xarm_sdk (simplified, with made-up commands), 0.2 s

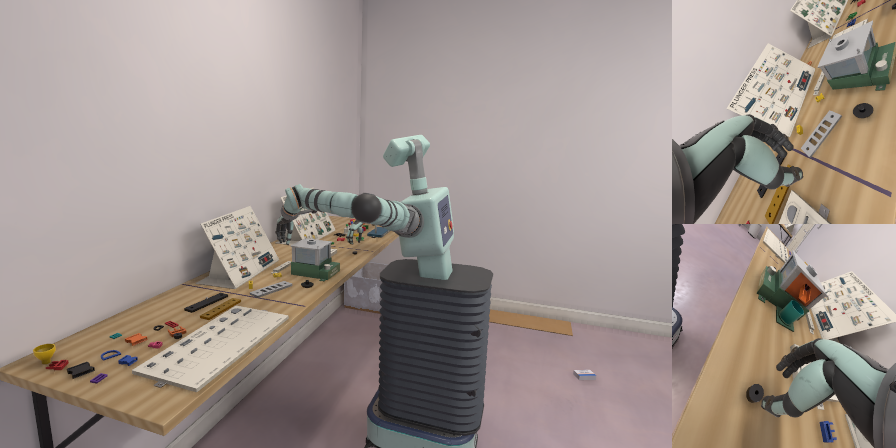R 464 -343 70, -1 0 -100, 50 87 0, 37, tips 13 15 105, 20 64 106, 5 64 106. L 465 387 252, 0 0 -100, -88 48 0, 23, tips 12 -22 105, 20 -57 105, 6 -57 105. Base. Camera -335 1812 687, 38 -90 -22, -92 -39 1
right.set_servo_cartesian([463.5, -343.4, 70.2, 180.0, -0.5, 149.9])
right.set_gripper_position(389)
right.move_thumb(13.1, 14.8, 104.6)
right.move_index(19.8, 64.4, 105.7)
right.move_middle(5.2, 64.3, 105.9)
left.set_servo_cartesian([465.1, 386.9, 251.6, -179.8, 0.1, -118.5])
left.set_gripper_position(239)
left.move_thumb(12.1, -21.7, 104.8)
left.move_index(19.7, -56.9, 104.9)
left.move_middle(5.7, -57.1, 105.1)
base.move(0.0, 0.0, 0.0)

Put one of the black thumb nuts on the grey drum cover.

right.set_servo_cartesian([463.1, -343.5, 51.8, 180.0, -0.5, 149.9])
right.move_index(19.9, 65.2, 105.9)
right.move_middle(5.2, 64.2, 105.9)
left.set_servo_cartesian([465.0, 386.9, 251.6, -179.8, 0.0, -118.5])
left.move_thumb(12.2, -21.5, 104.8)
left.move_middle(5.7, -57.0, 105.1)
